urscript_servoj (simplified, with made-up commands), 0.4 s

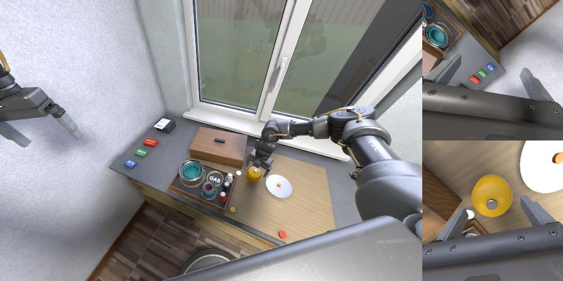R joints 80 44 -114 91 -59 -8 11, 493 -358 93, 0 0 -100, -81 -59 0, 98. L joints 146 37 -130 108 -76 39 150, 469 330 521, 0 0 -100, 0 100 0, 110. Torso joints 840. Base. Camera 128 -18 777, 68 -15 -72, -22 -98 0
right: servoj([1.3924, 0.7638, -1.9916, 1.5950, -1.0290, -0.1392, 0.1906])
right: rq_move(29)
left: servoj([2.5439, 0.6544, -2.2749, 1.8931, -1.3251, 0.6805, 2.6224])
left: rq_move(0)
set_torso([0.840])
set_base([0.000, 0.000, 0.0000])

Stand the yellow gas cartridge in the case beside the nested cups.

right: servoj([1.3171, 0.7317, -1.9974, 1.5099, -0.9624, -0.1535, 0.1419])
left: servoj([2.5444, 0.6553, -2.2750, 1.8938, -1.3252, 0.6804, 2.6224])
set_base([0.000, 0.000, -0.0001])
